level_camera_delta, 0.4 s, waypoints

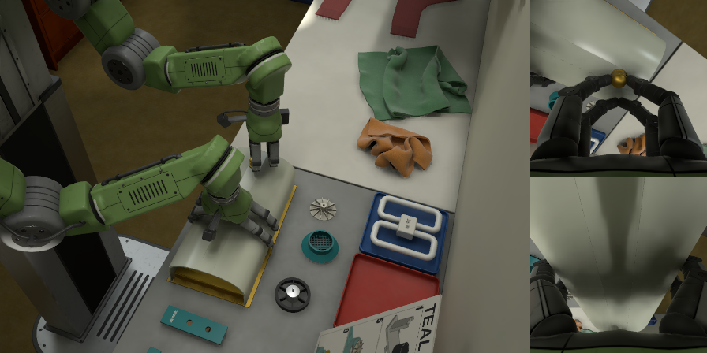R -52 879 600, 7 98 20, -94 0 34, 126, tips 18 -86 139, 18 84 140, -18 82 141, -18 -84 140. L 8 815 724, 0 100 0, -11 0 99, 16, tips 18 16 146, 18 -16 146, -18 -5 142, -18 6 142. Base. Camera 1704, 1 77 64, 100 -2 0

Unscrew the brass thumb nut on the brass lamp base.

R500502500500500500500t500527509i500452510m500430505r500570506 L490499514500390500485t501485493i500522490m500510495r500490495 B500500500
